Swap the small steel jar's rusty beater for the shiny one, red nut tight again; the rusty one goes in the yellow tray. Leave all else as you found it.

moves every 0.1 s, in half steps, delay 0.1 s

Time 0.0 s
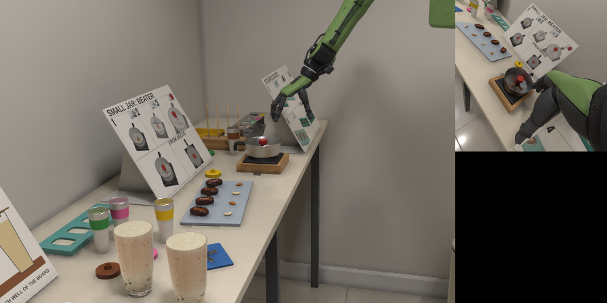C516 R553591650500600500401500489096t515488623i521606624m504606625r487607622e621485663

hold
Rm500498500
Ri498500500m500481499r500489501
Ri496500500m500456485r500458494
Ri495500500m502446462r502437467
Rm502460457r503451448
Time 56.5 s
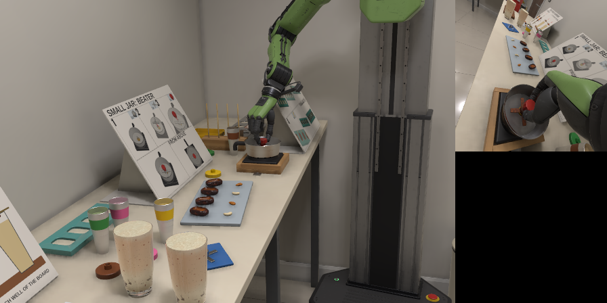C516 R527605635500600500427500431012t516529624i515568625m507544571r490541562e553528720

Rt497516496i503483496
Rt496516495i503483495
Rt496517495i504483495
Rt497518495i504483494
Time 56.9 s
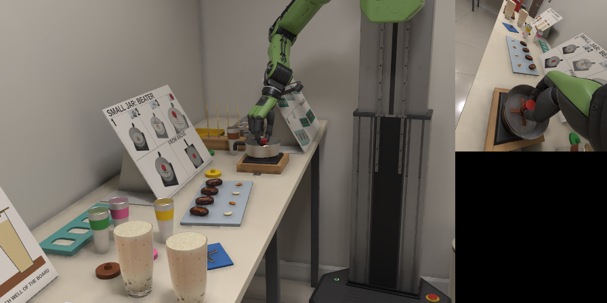C516 R527605635500600500427500431011t513530624i517567626m507544571r490541562e553528720

Rt498519495i504482494
Rt499521496i503482495
Rt501521496
Rt503521497i499483495
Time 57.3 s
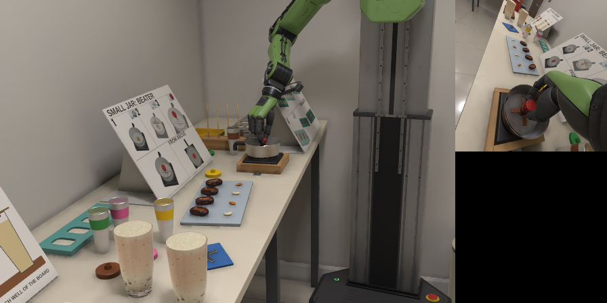C516 R527605635500600500427500431007t505532624i525563625m507544571r490541562e554528720

Rt505520497i498483495
Rt496502500i504499500
Rt495499500i505503500
Rt497497500i503505500
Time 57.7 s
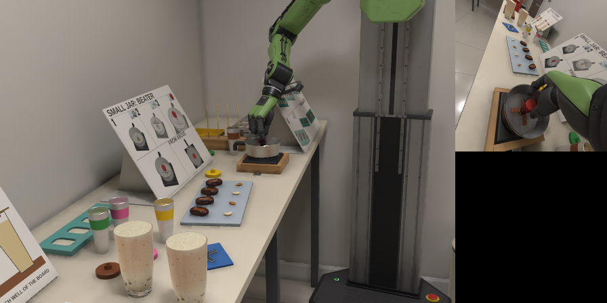C516 R527604635500600500427500431002t499535625i530560625m507544571r490541562e553528720

Rt503495500i497507500
Rt511492500i489508500
Rt517492500i485507500
Rt514496499i487503500
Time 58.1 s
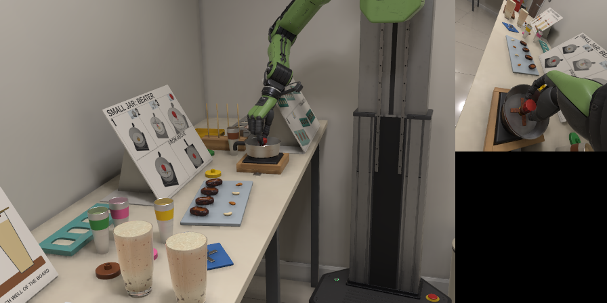C516 R527605635500600500427500431013t505529625i524569625m507544571r490541562e553528720

Rt508504498i493496499
Rt503513497i499487498
Rt501518496i502482496
Rt498516496i503483496
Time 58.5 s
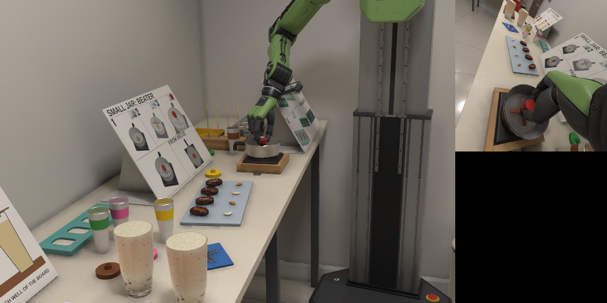C516 R527605635500600500427500431012t516529624i515567625m507544570r490541562e553528720

Rt497516496
Rt497517495i504483495
Rt497518496i504483495
Rt498519496i505482495
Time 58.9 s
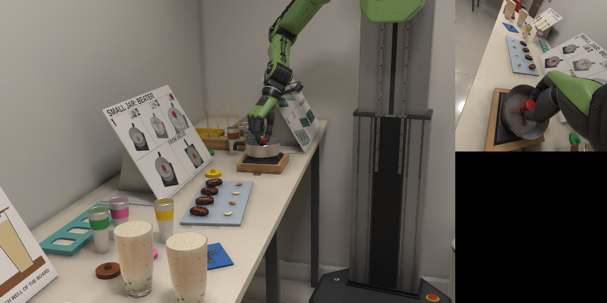C516 R527605635500600500427500431011t512530624i517567625m507544570r490541562e553528720

Rt499520496i504482495
Rt500521496i502482495
Rt502521496i500482494
Ri498482494
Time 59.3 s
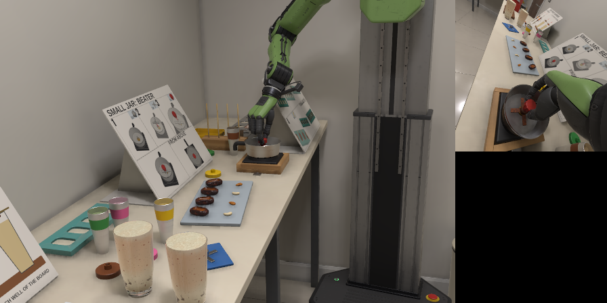C516 R527604635500600500427500431006t504533625i525563626m507544571r490541562e553528720

Rt497503500i504498500
Rt496500500i504502500
Rt496498500i504503500
Rt501496500i500505500
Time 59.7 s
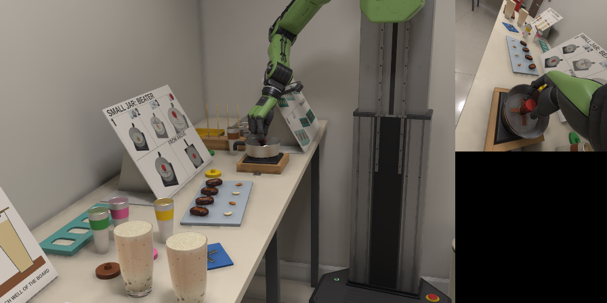C516 R527605635500600500427500431004t498534625i531562625m507544571r490541562e553528720

Rt508493500i492508500
Rt515491500i486508500
Rt516493500i485506500
Rt511500499i491499500
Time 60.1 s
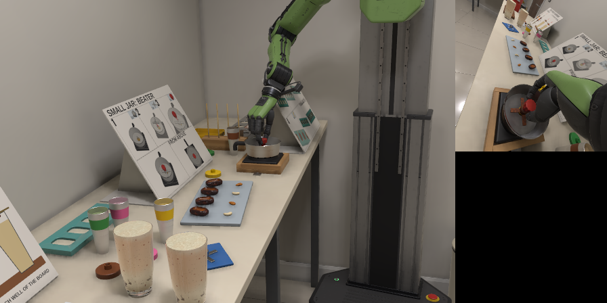C516 R527605635500600500427500431016t509527625i521571625m507544571r490541562e553528720

Rt505510498i497490499
Rt502517496i502483496
Rt497517496i502482496
hold
Rt497516495i503483495
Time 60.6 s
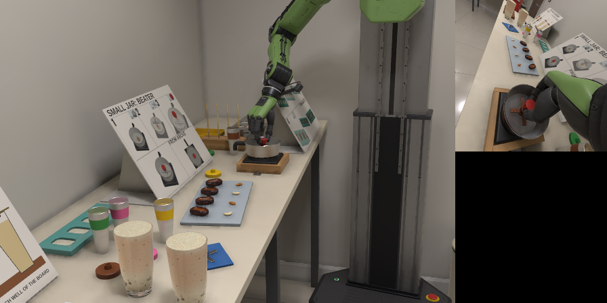C516 R527605635500600500427500431011t516530624i515567625m507544571r490541562e553528720

Rt497517495i505483494
Rt497519495i505482494
Rt497520496i504482495
Rt499521496i503482495
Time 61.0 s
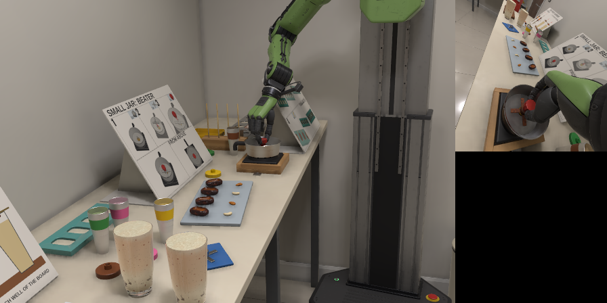C516 R527605635500600500427500431011t511530624i519566625m507544571r490541562e553528720

Rt501521496i501482495
Rt504521497i499482495
Rt497504500i503498500
Rt496501500i504501500
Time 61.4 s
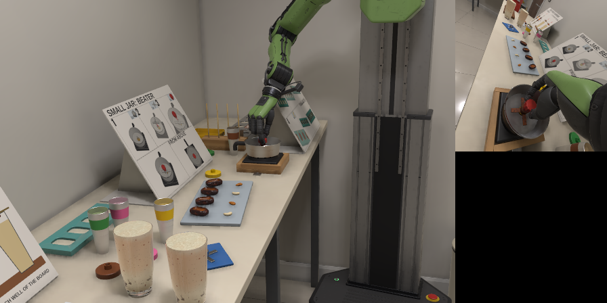C516 R527605635500600500427500431004t502534625i527561625m507544571r490541562e554528720

Rt496499500i505503500
Rt498498500i502504500
Rt505494500i496507500
Rt513492500i488508500
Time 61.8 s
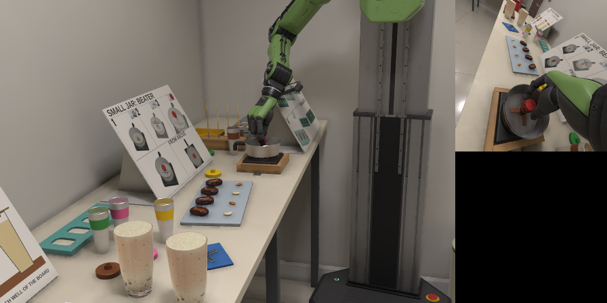C516 R527605635500600500427500431006t497533625i532563626m507544571r490541562e553528720

Rt517493499i484506499
Rt513497499i488501500
Rt507506498i495493499
Rt502514497i500485497
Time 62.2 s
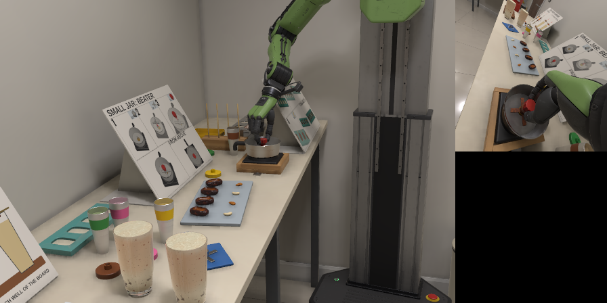C516 R527605635500600500427500431016t515527624i515570625m507544571r490541562e553528720

Rt501518496i502482496
Rt497516496
Rt497516496i503483496
Rt496517496i504483495
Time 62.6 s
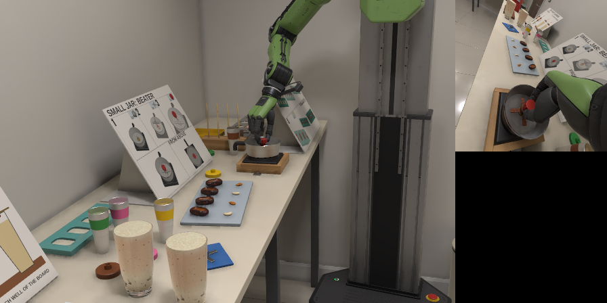C516 R527605635500600500427500431011t515529624i515567626m507544570r490541562e553528720

Rt497518495i505483494
Rt498520495i505482494
Rt499521496i504482495
Ri502482495
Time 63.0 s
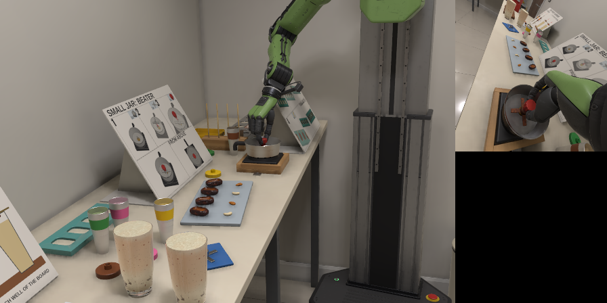C516 R527605635500600500427500431009t508531624i522565625m507544571r490541562e554528720

Rt502521497i499482495
hold
Rt496502500i503499500
Rt495500500i505502500
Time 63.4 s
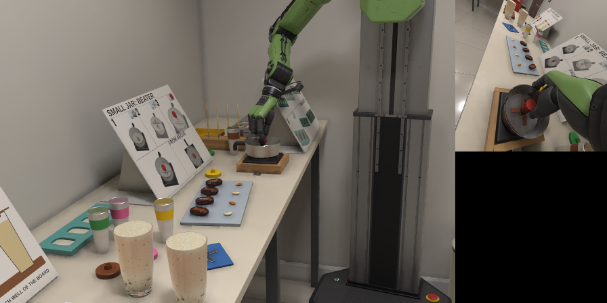C516 R527604635500600500427500431003t501535625i528561626m507544571r490541562e553528720

Rt497499500i505503500
Rt502496500i499506500
Rt510493500i491508500
Rt516492500i485508500
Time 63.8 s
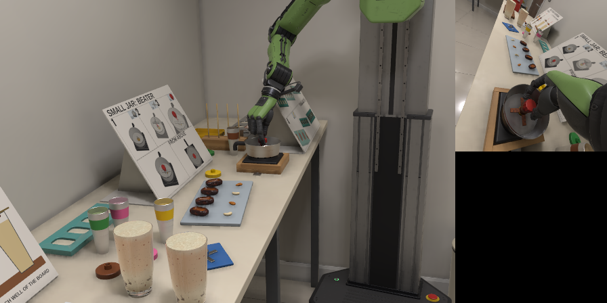C516 R527605635500600500427500431007t499533625i530565626m507544571r490541562e553528720

Rt516494499i486505499
Rt509502499i492497499
Rt504511497i498488498
Rt501517496i502482497
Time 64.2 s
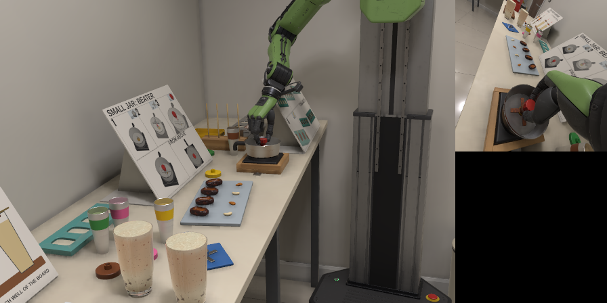C516 R527605635500600500427500431014t516528624i515569625m507544571r490541562e553528720

Rt497517496i502483496
Ri503484496
Rt497517495i504483495
Rt497518495
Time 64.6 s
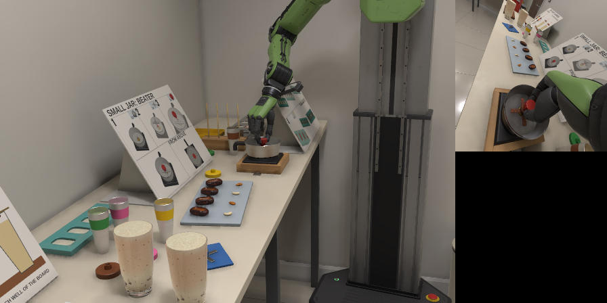C516 R527605635500600500427500431011t514529624i516567625m507544571r490541562e553528720

Rt498519495i504483494
Rt498520496i503482495
Rt499521496i503482495
Rt501521496i501482495
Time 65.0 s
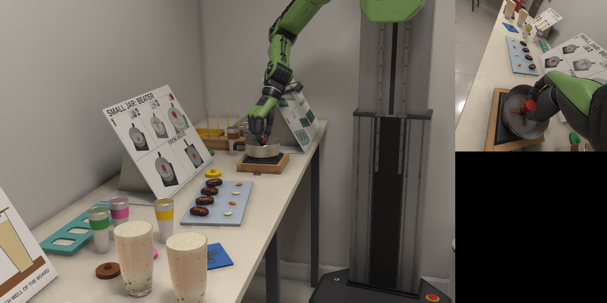C516 R527605635500600500427500431009t507531625i523564625m507544571r490541562e553528720

Rt503521497i499482495
Rt497504500i504498500
Rt496501500i504501500
Rt496499500i505503500
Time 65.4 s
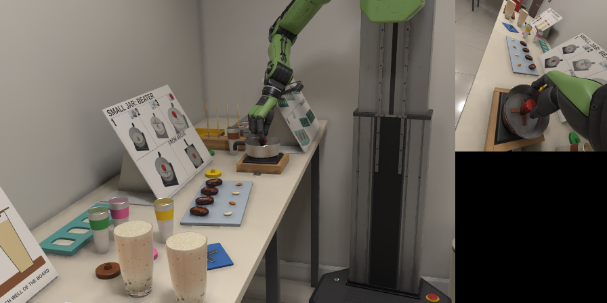C516 R527604635500600500427500431003t500535625i529560625m507544571r490541562e553528720

Rt500497500i501505500
Rt507493500i494508500
Rt514492500i487508500
Rt516493500i484506500
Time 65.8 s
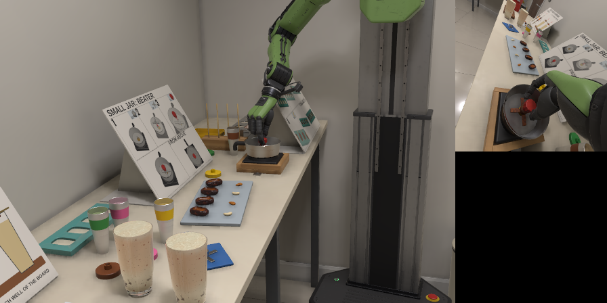C516 R527605635500600500427500431011t502530625i528568625m507544571r490541562e553528720

Rt511499499i489500499
Rt506508498i496492499
Rt502516496i501484497
Rt501518495i502482496
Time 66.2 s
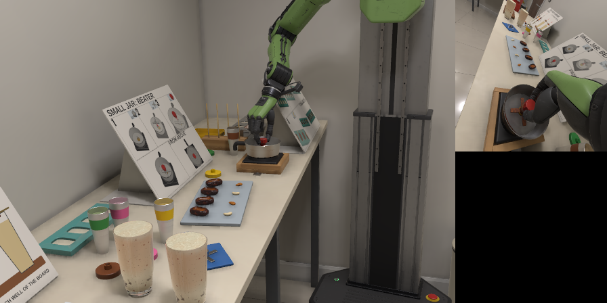C516 R527605635500600500427500431013t516529624i515568625m507544571r490541562e553528720

Rt498516496i503483496
Rt497516495i503483495
Rt497517496i504483495
Rt497519495i505483494
Rt497520496i505482495
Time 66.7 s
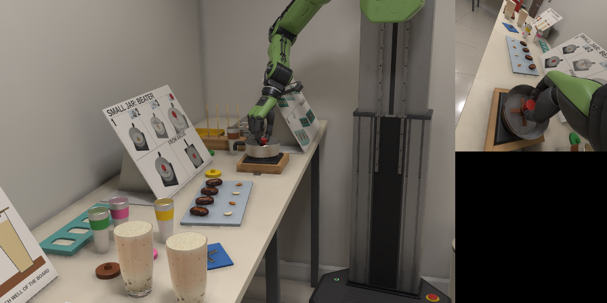C516 R527605635500600500427500431011t513529624i516566625m507544571r490541562e553528720

Rt498521496i503482495
Rt501521496i501482495
Rt503521496i499482494
hold
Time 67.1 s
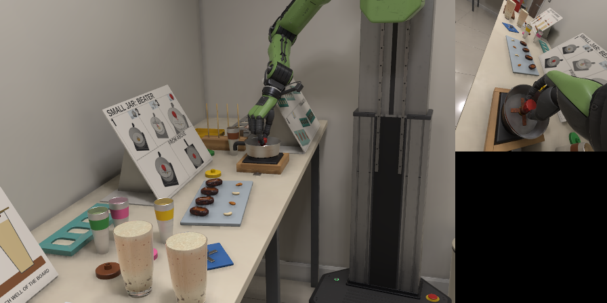C516 R527605635500600500427500431006t503533625i526563625m507544571r490541562e553528720

Rt507511499i498491497
Rt502503501i502499500
Rt498498500i505504500
Rt499497500i503505500
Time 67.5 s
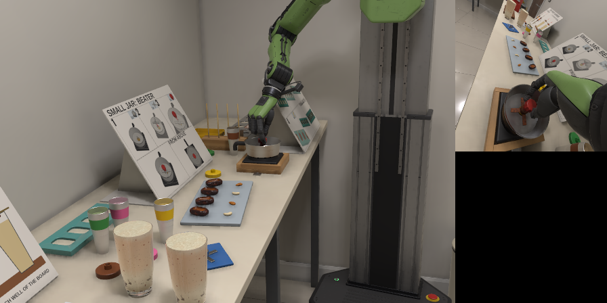C516 R527605635500600500427500431001t499536624i529559625m507544571r490541562e553528720

Rt504493500i497508501
Rt510491500i489509500
Rt514492500i485507500
Rt499501500i501499500
